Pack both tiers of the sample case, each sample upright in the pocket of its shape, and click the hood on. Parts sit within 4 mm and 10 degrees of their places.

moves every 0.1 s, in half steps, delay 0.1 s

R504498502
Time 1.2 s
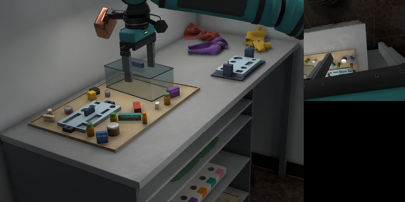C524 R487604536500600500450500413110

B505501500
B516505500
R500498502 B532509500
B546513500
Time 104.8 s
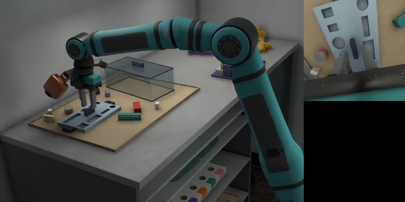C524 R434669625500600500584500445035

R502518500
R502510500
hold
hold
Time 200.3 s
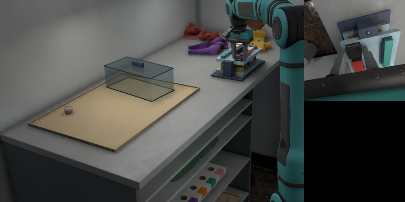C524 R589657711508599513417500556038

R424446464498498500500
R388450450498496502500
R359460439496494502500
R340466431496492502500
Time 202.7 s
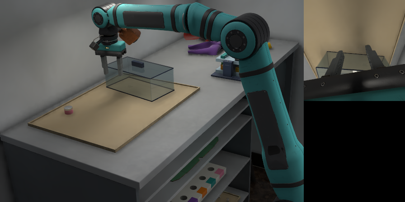C524 R450649654502600503408501539052

R333548428496492504500
R337558429496494504500
R357572439496494504500
R382580449
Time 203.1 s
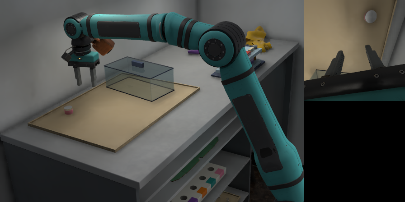C524 R425657644501600502406500535052

R420576465
R453562479498498502500
R479538490
hold
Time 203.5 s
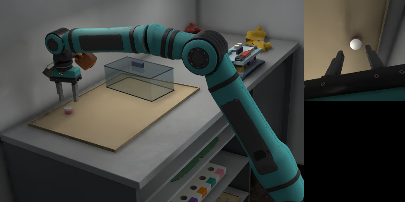C524 R412668638500600500406500533052

hold
hold
hold
hold
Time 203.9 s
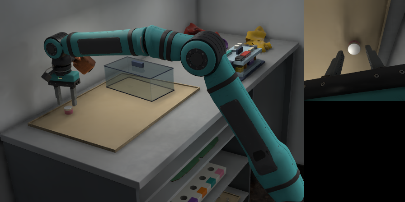C524 R411670638500600500406500533052

hold
R502508500
R504518500
R504526500
R502526500
R502520500
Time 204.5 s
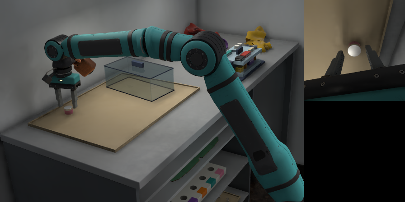C524 R412673638500600500406500533052

hold
R502506500
hold
hold
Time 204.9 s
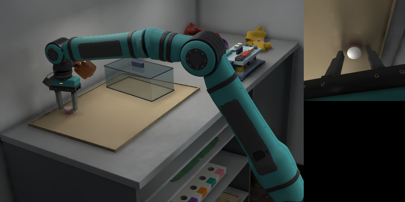C524 R412675638500600500406500533052

R502498498500500500475
hold
hold
hold
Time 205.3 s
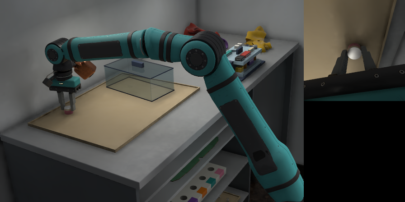C524 R412675638500600500406500533032

R502498500
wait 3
R502484502
R506468503
R521438512500498500500
R541412522500496500500
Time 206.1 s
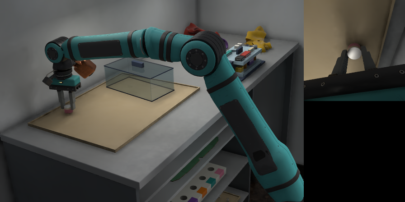C524 R412672638500600500406500533032

R571396541500494500500
R599392558500492500500
R622402571500490500500
R638412582500488500500
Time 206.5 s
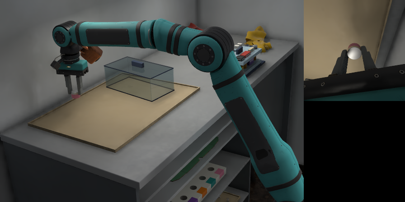C524 R424657646499600500404500529032

R646428585500488498500
R650438588500488498500
R653448590502488498500
R657454591502486500500
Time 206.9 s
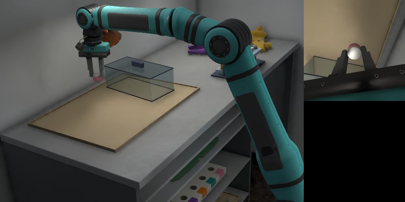C524 R443648657500600499403500524032

R657462591502486500500
R659466591500486500500
R659472591500488500500
R659474593502488500500
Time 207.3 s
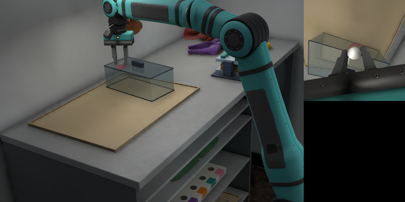C524 R466642671499600499401500517032

R659478593502488498500
R659480593502486498500
R659482593502486498500
R659486593502486498500
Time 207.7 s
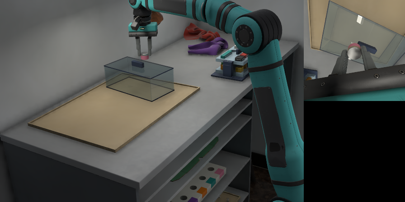C524 R493639687500600499400500509032

R659488591502486500500
R661492591502486500500
R661494591500486500500
R661496593500488498500
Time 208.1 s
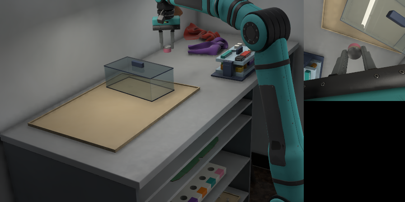C524 R516638701499600500400499502032

R659500593500488498500
R659502593502488498500
R659504593502486498500
R659506593502486500500
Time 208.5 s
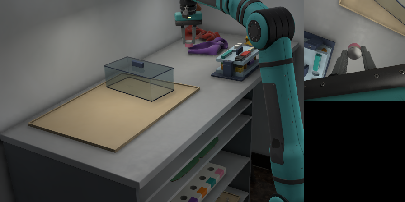C524 R540638715499600499400499496032

R659510593502486500500
R659516593502486500500
R659518591502486498500
R657524590502486498500
